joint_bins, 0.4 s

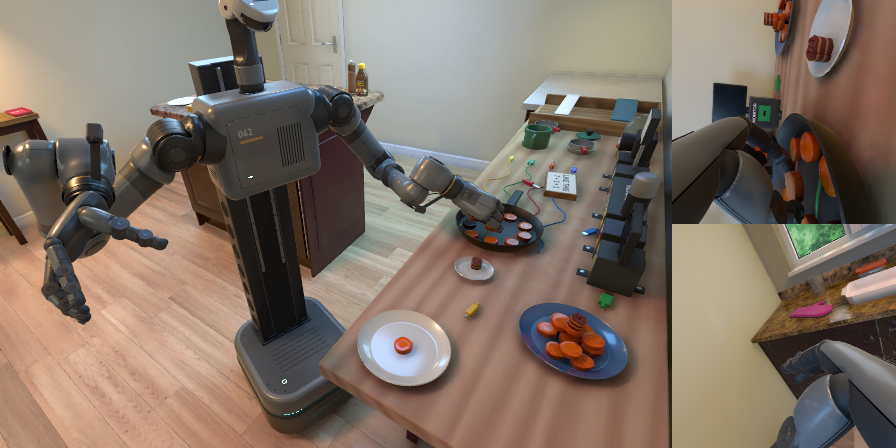R joints -11 53 48 131 -126 76 -85, 488 -390 292, 78 43 -46, 44 -89 -9, 96, tips 17 -13 122, 29 106 123, 6 107 125, -18 107 121. L joints -6 39 -12 124 -16 -77 12, 507 412 41, 11 69 -72, -99 4 -12, 17, tips 16 -23 124, 26 -70 125, 6 -44 69, -13 -41 62. Torso joints 620. Camera 953 -345 576, -71 44 -54, 56 82 -7

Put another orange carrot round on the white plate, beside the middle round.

128 128 128 128 128 128 128 255 128 128 128 128 128 128 128 128 128 128 128 128 147 134 116 149 153 126 102 6 128 128 128 128 128 128 128 128 128 128 128 128 128
